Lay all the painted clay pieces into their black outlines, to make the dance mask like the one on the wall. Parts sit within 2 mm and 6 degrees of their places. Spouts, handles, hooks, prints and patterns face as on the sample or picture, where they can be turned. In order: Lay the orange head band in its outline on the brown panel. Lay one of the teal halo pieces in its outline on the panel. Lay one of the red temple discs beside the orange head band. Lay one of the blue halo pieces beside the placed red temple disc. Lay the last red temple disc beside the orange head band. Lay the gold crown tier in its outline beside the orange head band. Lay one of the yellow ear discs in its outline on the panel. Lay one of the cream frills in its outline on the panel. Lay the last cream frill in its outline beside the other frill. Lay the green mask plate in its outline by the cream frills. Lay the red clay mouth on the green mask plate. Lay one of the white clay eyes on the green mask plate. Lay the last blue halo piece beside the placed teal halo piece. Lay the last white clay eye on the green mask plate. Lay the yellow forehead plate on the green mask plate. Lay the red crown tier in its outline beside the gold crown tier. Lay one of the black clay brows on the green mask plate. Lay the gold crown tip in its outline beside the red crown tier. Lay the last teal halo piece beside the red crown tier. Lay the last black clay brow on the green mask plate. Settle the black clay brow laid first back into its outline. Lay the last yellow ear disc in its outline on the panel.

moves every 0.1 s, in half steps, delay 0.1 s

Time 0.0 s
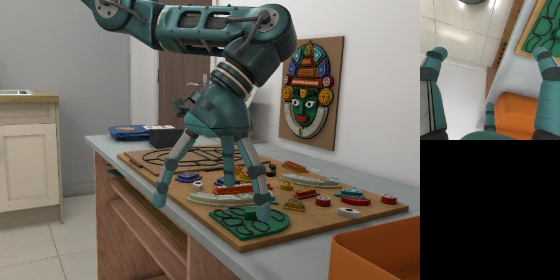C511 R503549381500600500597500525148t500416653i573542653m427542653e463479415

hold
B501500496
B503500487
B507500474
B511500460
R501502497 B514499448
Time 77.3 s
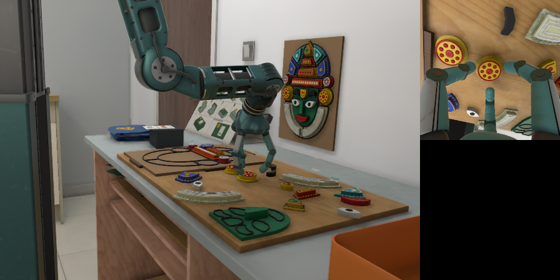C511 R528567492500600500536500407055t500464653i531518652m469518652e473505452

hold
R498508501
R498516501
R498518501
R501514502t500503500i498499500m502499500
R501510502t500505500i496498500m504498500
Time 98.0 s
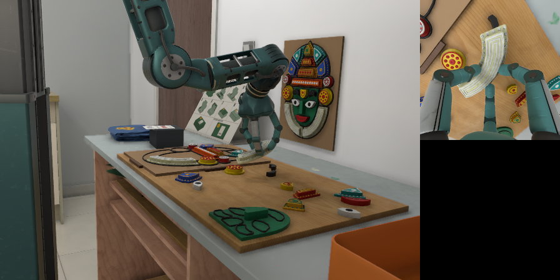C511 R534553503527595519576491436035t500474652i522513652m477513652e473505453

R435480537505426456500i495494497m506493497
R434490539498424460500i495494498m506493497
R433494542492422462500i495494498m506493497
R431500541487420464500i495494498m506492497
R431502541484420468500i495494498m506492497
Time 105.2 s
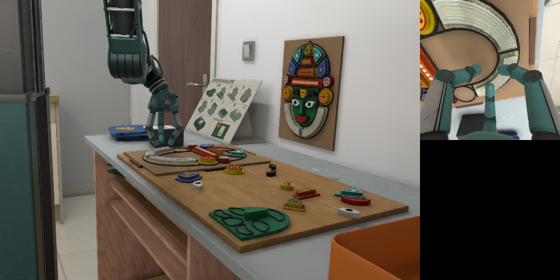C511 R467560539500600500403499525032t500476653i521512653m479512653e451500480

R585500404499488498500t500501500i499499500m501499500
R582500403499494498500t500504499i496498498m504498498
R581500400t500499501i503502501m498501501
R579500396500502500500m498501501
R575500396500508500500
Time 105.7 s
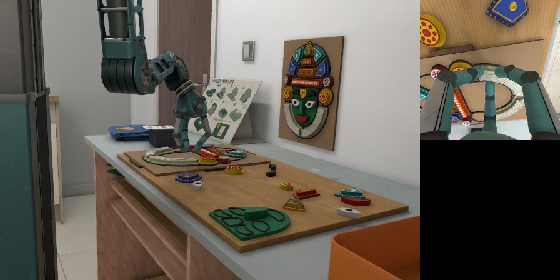C511 R491560510499600500402499518025t500479652i518510651m482510651e454507451

R571502393499512498500
R566502391499516498500
R561500389499518498500
R554500389499520498500
R550502389499522498500
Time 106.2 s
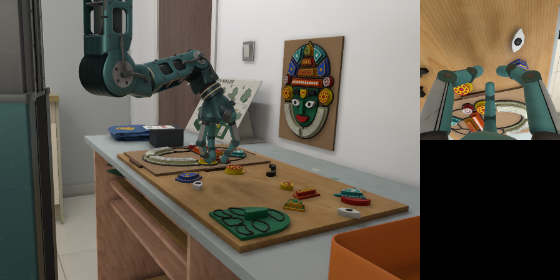C511 R508560481499600500405499531027t500478652i519511652m481511652e447507438

R544502389499522498500
R537500390499522498500
R530500389497520499500
R527500390497518499500
R522502390497516499500
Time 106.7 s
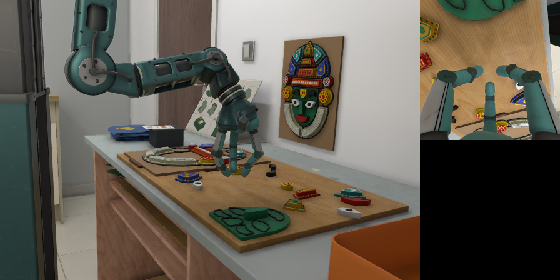C511 R517560452500600500412500548027t500478652i519511652m481511652e439506439

R518502392499514498500
R513502394500512500500
R510504398
R506510413497502499500
R503518431
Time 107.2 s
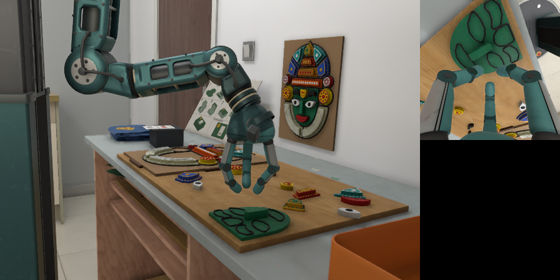C511 R520561425500600501417500555027t500478652i519511652m481511652e440507446

R501522458
R502520480
R502512495
R500504500
hold
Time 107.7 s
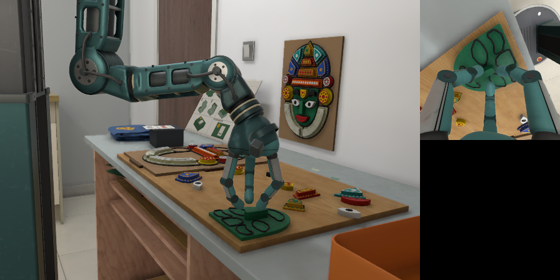C511 R520565419500600500417500555027t500478652i519511652m481511652e442507447

hold
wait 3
R503500501
hold
hold
hold
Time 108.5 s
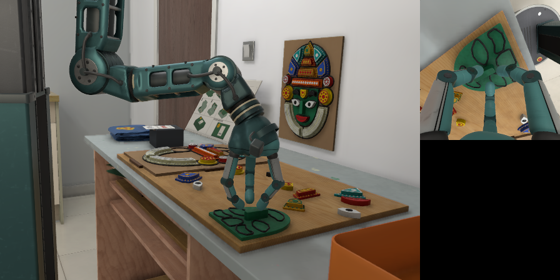C511 R521565419500600500417500555027t500478652i519511652m481511652e442507446

R500510500
R498520501
R498522501
R500520500t500502500i499499500m502499500
R500514500t500505500i494496500m507496500
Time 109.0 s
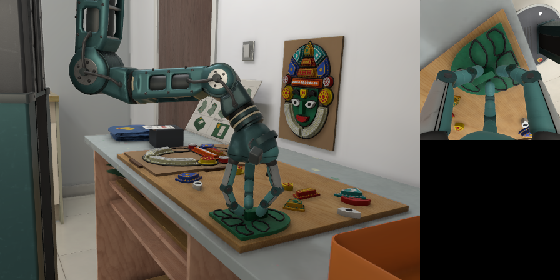C511 R520569419500600500417500555027t500478652i519511652m481511652e442507446

R500508500i492495500m504498500
Rt500505500i497498500m504498500
R500502500t500505500i499499500m504498500
Rt500502499i497499499m503499499
Rt500505497i491495496m507496496
Rt500508495i486492493m512493493
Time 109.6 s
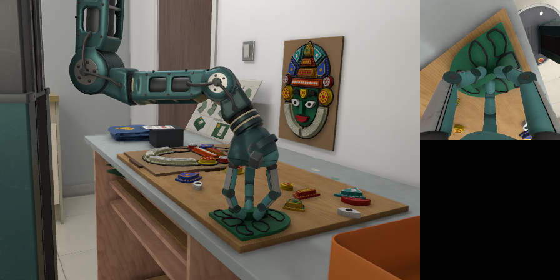C511 R521570419500600500417501555015t500483652i514508652m486508652e442507446

Ri488493494m511494494
Rt500506497i491495495m508496496
Rm508496496
Ri491495495m509495495
hold
R500500500
R500492500
R500482500t500507497
R502466504500502500500i490494495m510495495
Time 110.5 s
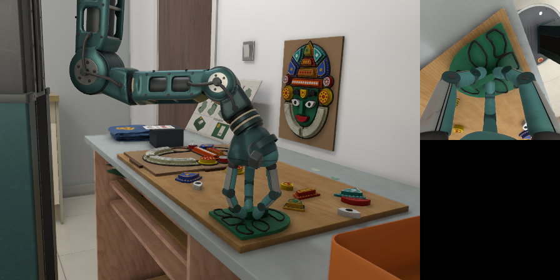C511 R520568419500600500417500555014t500484652i512507652m487508652e442507446

R500456511500508500500t500509496i488493493m511494494
R499456527500520500500m512493494
R495466544500532500500
R494480561501544502500
R492490573500552500500m512493493
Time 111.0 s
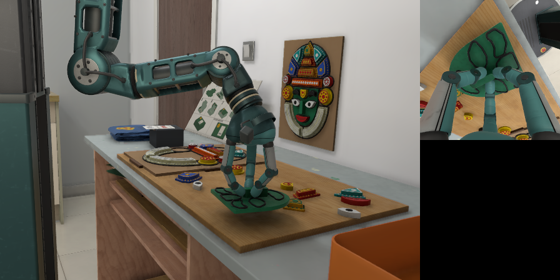C511 R520560426500600500427500569013t500484652i512507652m487507652e441507445

R492496586500556500500
R489496594503558497500
R485486596506556484500
R482476593511552471500
R478464586521546458500
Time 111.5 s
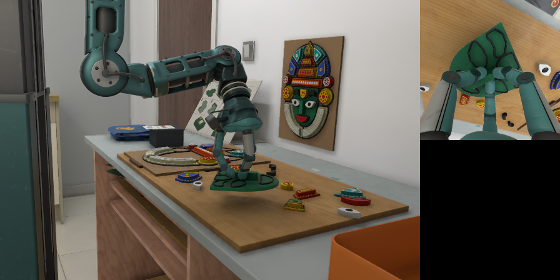C511 R516557452512599501474502596013t500484652i512507652m487507652e446507441

R477458578530540450500
R475460578544538455500
R473470588554538468500
R469488600561542489500
R467504610562542508500
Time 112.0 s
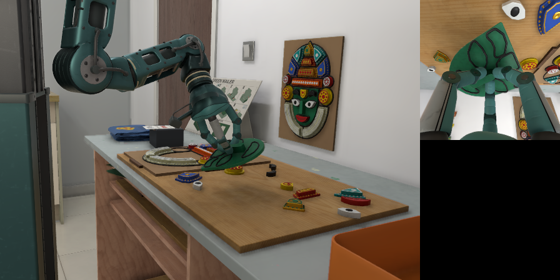C511 R511548472546586522503474596013t500484652i512507652m487507652e439506432

R466508613562544523500
R462502613560546533500
R459494607555546541500
R460488604551548548500
R461488600545552553500
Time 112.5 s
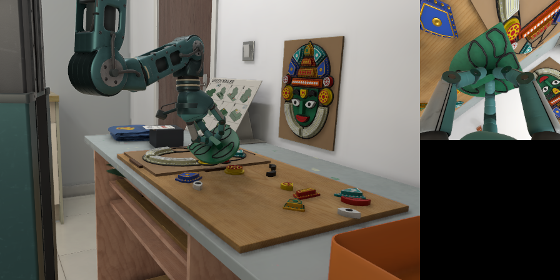C511 R500548504539579546556439557013t500484652i512507652m487507652e447507437

R462488599540554557500
R464494594526556561500
R467502589511558561500
R469514579491556559500
R474524570474552555500
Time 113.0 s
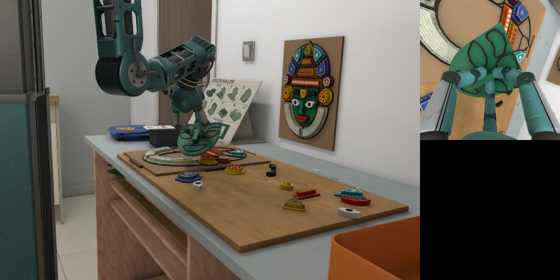C511 R490549526522588541596473508013t500484652i512507652m487507652e458507451

R481532556463544545500
R486536548457540536500
R484534544459542526500
R482528545467546519500
R480524544481548512500
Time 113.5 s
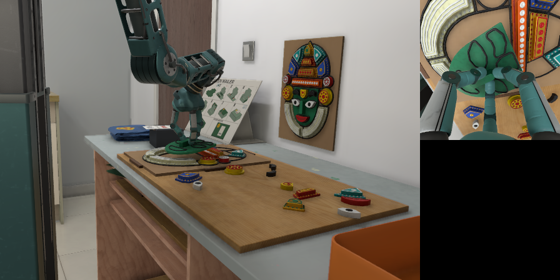C511 R485559538502600502596499472013t500484652i512507652m487507652e469500474

R481520541495548504500
R486518528502534499500
R492516512502518499500
R497510503503508501500
hold
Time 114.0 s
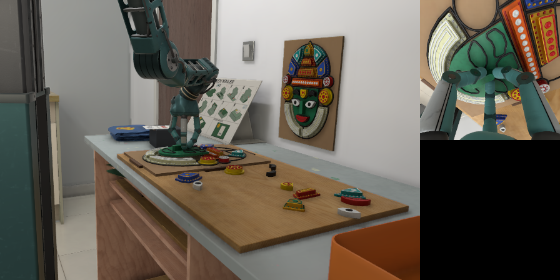C511 R482564545500600499586500448013t500484652i512507652m487507652e468499477

hold
hold
hold
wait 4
R500504500498500501500
R502512499497500503500
